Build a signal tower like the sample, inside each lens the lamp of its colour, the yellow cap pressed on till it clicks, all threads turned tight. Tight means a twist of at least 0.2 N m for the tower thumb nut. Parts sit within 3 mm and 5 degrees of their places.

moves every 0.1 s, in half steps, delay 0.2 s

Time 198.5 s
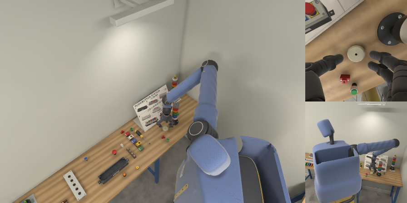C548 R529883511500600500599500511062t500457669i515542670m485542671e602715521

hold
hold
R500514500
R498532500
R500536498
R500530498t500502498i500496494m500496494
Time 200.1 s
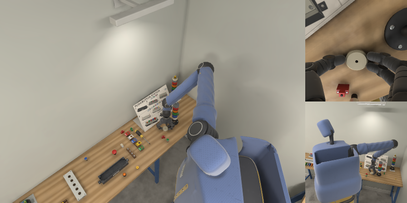C548 R529893512499600500599501511051t500463664i515534661m485538665e596720522

hold
Rt500503499i500498499
Rt500503499m500497499
Rt500504498i500498499m500496498
Rt500504497i500498498
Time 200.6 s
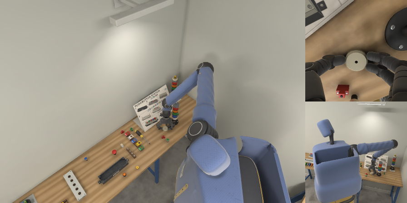C548 R529893512500600500599500511048t500463662i515533661m485535662e596721522

hold
Ri500498499
R502494498
R502482498
R502466496
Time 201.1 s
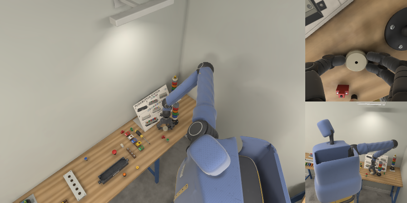C548 R529893512500600500599500511048t500464660i515533660m485535661e596721522

R501442494
R501418490
R503398488
R503390488e554456481
R505388489e558458477
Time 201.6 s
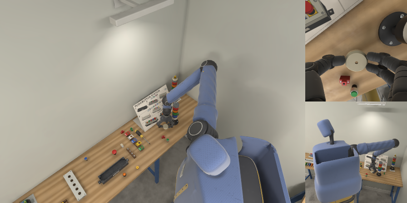C548 R529882511500600500599500511048t500464660i515533660m485535661e602714521

R505388491e554458477
R509388495e553462475
R508388499e551462474
R512390503e551462470
R515388506e551464470
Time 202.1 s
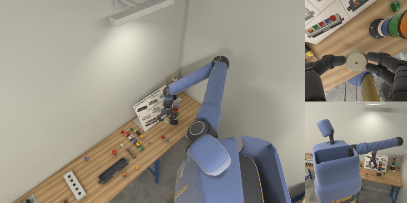C548 R530855509499600500599501511048t500464660i515533660m485535661e618701514

R520388512e550464468
R522392519e548464466
R529396527e546466464
R532398534e544466464
R538408546e542468465
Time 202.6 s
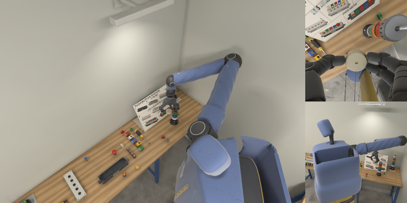C548 R535823512499600500599501511048t500464660i515533660m485535661e633691505

R545422555i500497499e536470465
R549448558e524458469
R549482557e505446475
R538510544
R521526528
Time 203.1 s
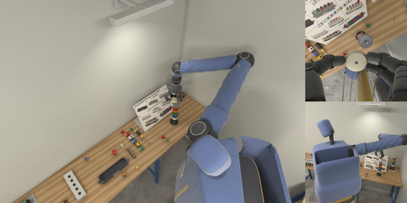C548 R544802523499600500599501511048t500464660i515533660m485535661e644681495

R507524511
R504512502
hold
R500494496502500500500
hold
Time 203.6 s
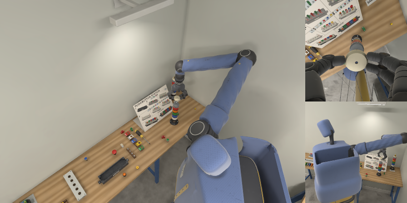C548 R552806532500600499599500511048t500464660i515533660m485535661e644677493

R498506498
R498522500
R500536500
R500544500500500498500
R500538500
